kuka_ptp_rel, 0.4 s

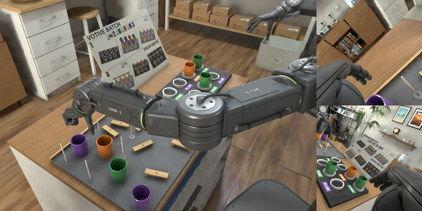R joints 82 71 -84 93 139 -52 -46, 520 -255 187, -3 44 -90, 59 73 34, 81, tips 13 -10 103, 18 89 104, 3 90 105, -11 90 102, -24 88 86. L joints 81 85 -88 66 93 -46 0, 488 652 111, 0 -1 -100, -95 -32 0, 70, tips 12 3 105, 20 -80 106, 5 -80 105, -8 -34 55, -18 -33 50. Torso joints 633. Base. Camera -129 807 662, 63 -46 -62, -59 -81 1

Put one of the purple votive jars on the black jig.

L: PTP_REL {A1 0.25, A2 -1.90, A3 -2.84, A4 -4.97, A5 3.39, A6 1.76, A7 -2.86}
